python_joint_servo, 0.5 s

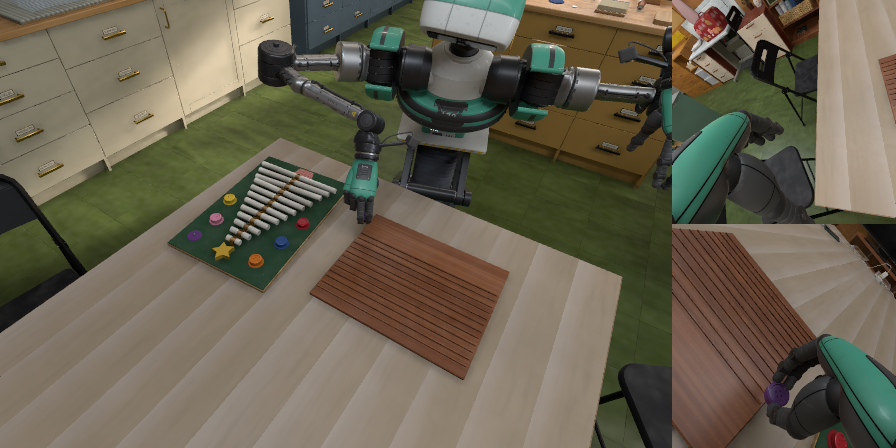R joints 121 64 -108 134 55 -68 75, 490 -158 80, 0 1 -100, 100 6 0, 22, tips 15 27 124, 24 64 125, 6 63 125, -10 40 59, -21 40 53. L joints 116 86 -58 119 86 -98 40, 454 366 318, 0 0 -100, -98 -18 0, 96, tips 15 12 123, 21 -106 124, 4 -106 125, -13 -107 122, -28 -104 102. Torso joints 129. Base. Camera 1214 -52 760, -69 -17 -70, -26 97 2
right.servo_j([2.111, 1.124, -1.893, 2.339, 0.959, -1.191, 1.311])
right.gripper.move(0.022)
right.move_thumb(0.015, 0.027, 0.124)
right.move_index(0.024, 0.064, 0.125)
right.move_middle(0.006, 0.063, 0.125)
right.move_ring(-0.010, 0.040, 0.059)
right.move_little(-0.021, 0.040, 0.053)
left.servo_j([2.026, 1.507, -1.015, 2.074, 1.494, -1.718, 0.699])
left.gripper.move(0.096)
left.move_thumb(0.015, 0.012, 0.123)
left.move_index(0.021, -0.106, 0.124)
left.move_middle(0.004, -0.106, 0.125)
left.move_ring(-0.013, -0.107, 0.122)
left.move_little(-0.028, -0.104, 0.102)
torso.move(0.129)
base.move(0.000, 0.000, 0.000)

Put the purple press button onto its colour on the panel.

right.servo_j([2.098, 1.412, -1.851, 2.193, 1.068, -1.082, 0.939])
right.gripper.move(0.007)
right.move_thumb(0.017, 0.053, 0.115)
right.move_index(0.022, 0.049, 0.120)
right.move_middle(0.005, 0.052, 0.120)
right.move_ring(-0.010, 0.042, 0.057)
right.move_little(-0.021, 0.041, 0.052)
left.servo_j([2.027, 1.506, -1.014, 2.074, 1.493, -1.719, 0.699])
